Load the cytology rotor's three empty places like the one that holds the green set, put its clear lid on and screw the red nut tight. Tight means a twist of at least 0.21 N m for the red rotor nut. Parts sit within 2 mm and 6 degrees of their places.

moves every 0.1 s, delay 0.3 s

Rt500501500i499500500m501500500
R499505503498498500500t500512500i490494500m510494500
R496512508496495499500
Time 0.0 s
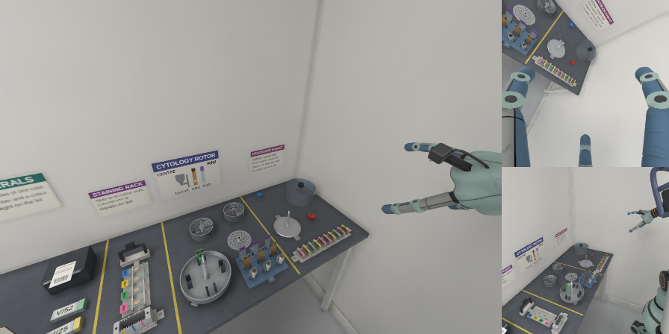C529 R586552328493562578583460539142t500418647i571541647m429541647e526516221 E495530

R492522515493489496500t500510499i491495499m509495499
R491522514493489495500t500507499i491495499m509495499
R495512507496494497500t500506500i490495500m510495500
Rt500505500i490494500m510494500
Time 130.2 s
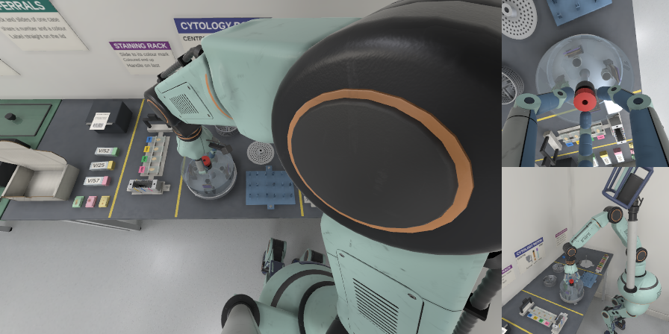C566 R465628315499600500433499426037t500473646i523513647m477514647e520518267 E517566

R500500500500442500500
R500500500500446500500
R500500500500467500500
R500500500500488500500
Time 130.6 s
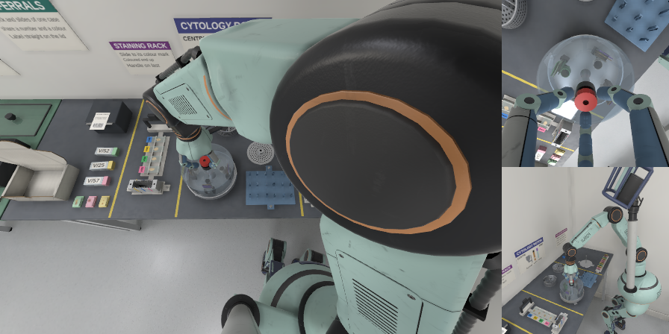C566 R465628315500600501513501401037t500473646i523513647m477514647e520518267 E517566

hold
hold
Rt500504501i496497500m505497500
hold
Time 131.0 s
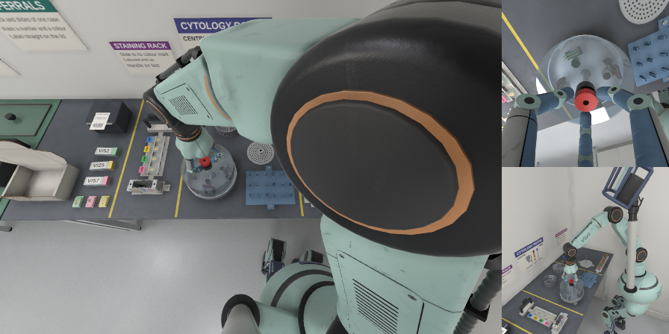C566 R465628315500600501560501420037t500473646i523513647m477514647e520518267 E517566

Rt500505500i495498500m505497500
Rt500506500i499500500m505497500
Rt500506500m501499500
Rt500501500i497499499m503498499
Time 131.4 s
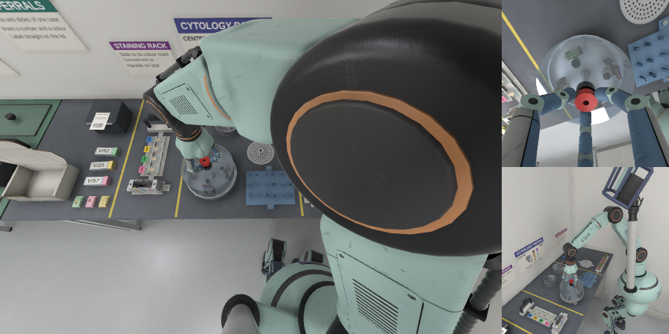C566 R465628315500600501561501420030t500477647i521512647m480512647e520518267 E517566

Rt500504497i491495496m508495496
Rt500508495i486492494m513492493
R500500500500504500500t500511495i485491493m515491492
R500499500500525500500
R500499500500547500500t500507497i490495496m510493495
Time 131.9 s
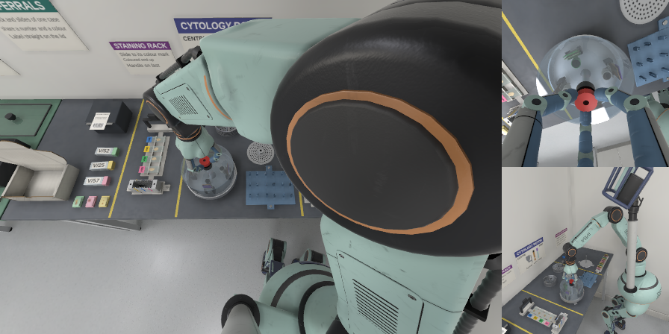C566 R465628315500600501561501420026t500480647i519511647m482511647e520518267 E517566

R500500500500557500500t500508497i489495495m510493495
R500500500500559500500t500509496i487494494m512492494
R500499500500559500500t500510495i486493493m513491493
R500499500500559500500t500511495
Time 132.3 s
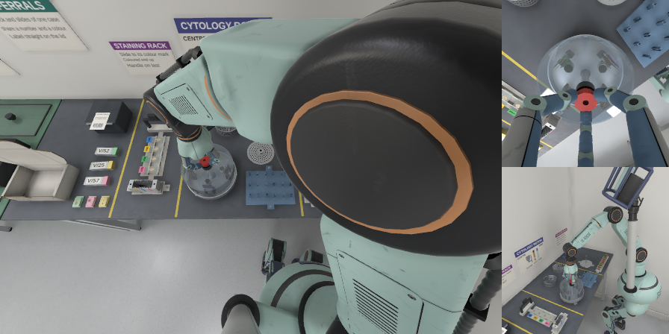C566 R465628315500600500518500402025t500480646i519510647m483511647e520518267 E517566

R500500500500560500500
R500499500500560500500
R500499499500559500500
R500500499500559500500
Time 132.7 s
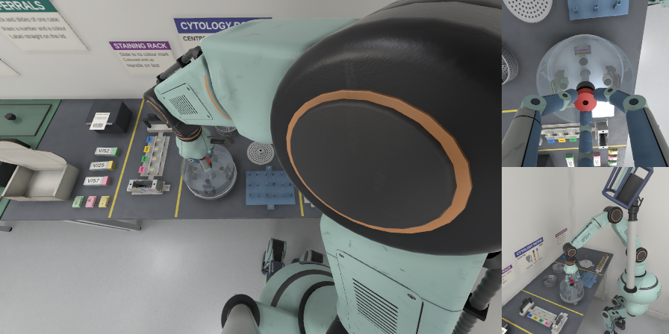C566 R465628315500600500434500425025t500480646i519510646m483511647e520518267 E517566

R500499499500560500500
R499499500500559500500
R499499500500559500500
R499499499500559501500
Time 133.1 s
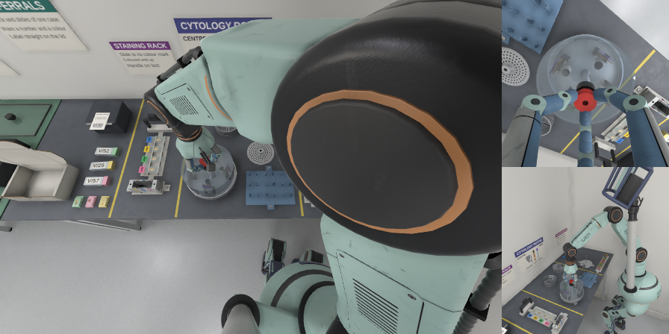C566 R465628315500600500400500504025t500480646i519510646m482510647e520518267 E517566

R499499499500560501500
R499499500500560500500
R499499500500559500500
R499499500500560500500
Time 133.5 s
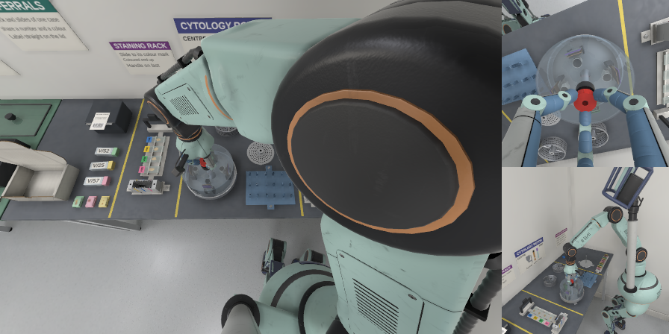C566 R465628315499600500432499573025t500480646i518510646m482510647e520518267 E517566

R499499500500560500500
R499499500501559500500
R499499500501559501500
R499499500500560501500
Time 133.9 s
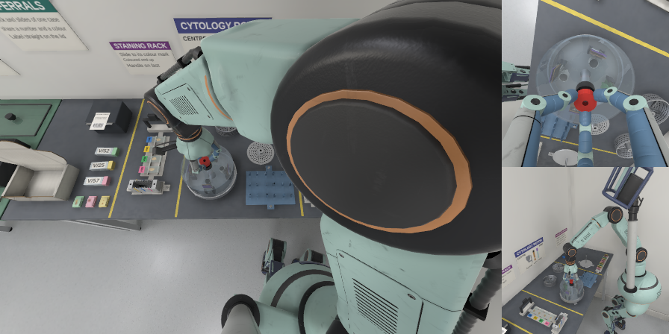C566 R465628315500600500526500597025t500480646i518511646m482510647e520518267 E517566

R499499500500560500500
R499499500500560500500
R499499500500560500500
R499499500500555500500
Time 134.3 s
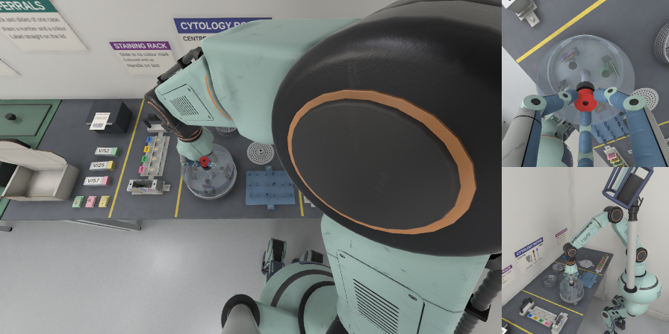C566 R465628315499600501592500540025t500480646i518511646m482511647e520518267 E517566

R499499500501534500500
R500499500501513500500
hold
Rt500509496i489494495m512491494
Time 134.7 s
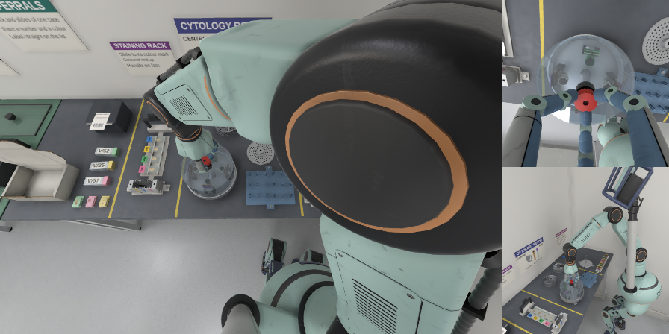C566 R465628315500600500592500460025t500480646i519511646m483511647e520518267 E517566

Rt500507497i491495496m510492495
hold
hold
R499499500
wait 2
R500499500500499500500t500504498i495497498m505496497
R500499500500496500500t500499500i499500500m500499500
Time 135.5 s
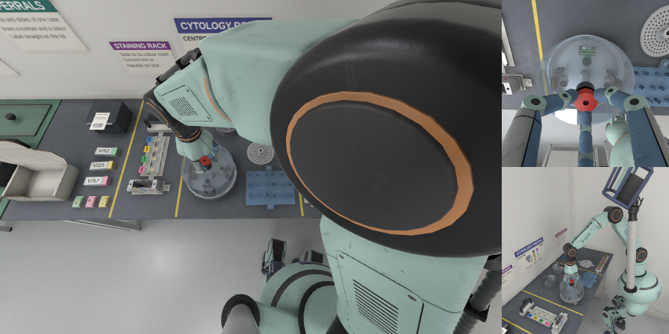C566 R465628315500600501590501456026t500480646i519511646m482511647e520518267 E517566

R499499500500491500500t500498500i502501500m498501500
R499499500500483500500t500496500i504502500m497502500
R500499500500467500500t500496500m497502500
R500500500500451500500i503501500m497502500
R500500500500443500500t500498500i501500500m497502500
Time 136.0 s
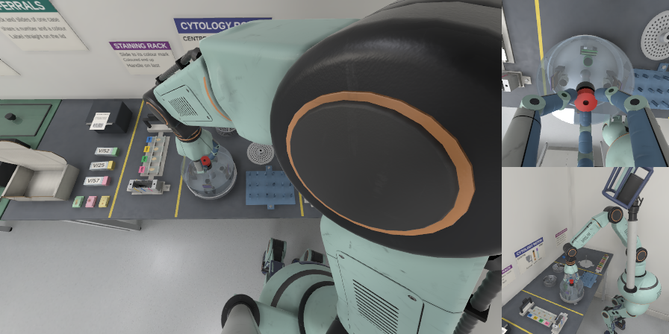C566 R465628315500600501592501460028t500479646i520512647m481511647e520518267 E517566

R500500500499443500500t500498500m498501500
R501500500499443500500
R501501500500442500500
R500500500500441500500
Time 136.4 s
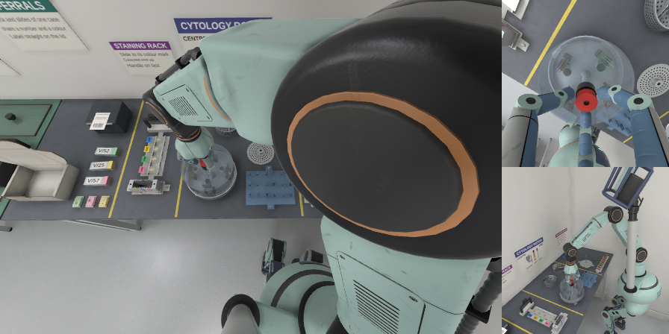C566 R464628315499600501596500526036t500474646i524514647m478514647e520518267 E517566

R500500500500442500500
R500500500500443500500
R500500500500443500500
R500500500500442500500
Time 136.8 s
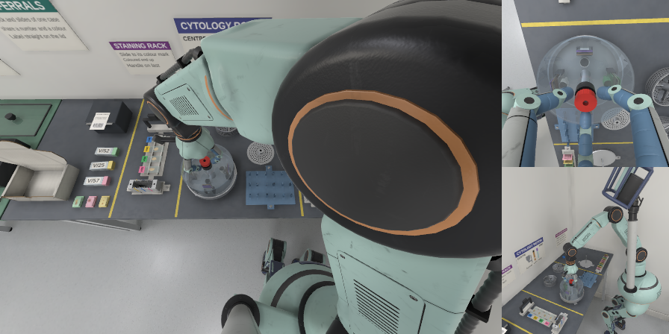C566 R465628315499600501542500591038t500473646i524513647m477514647e520518267 E517566

R500500500500442500500
R500500500500442499500
R500500500500442499500
R500500500500442500500
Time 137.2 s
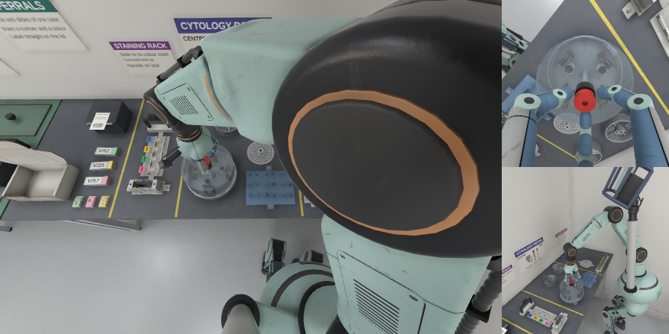C566 R465628315499600501468499595038t500473646i524513647m477514647e520518267 E517566

R500500500500442500500
R500500500500442500500
R500500500500442500500
R500500500500442500500
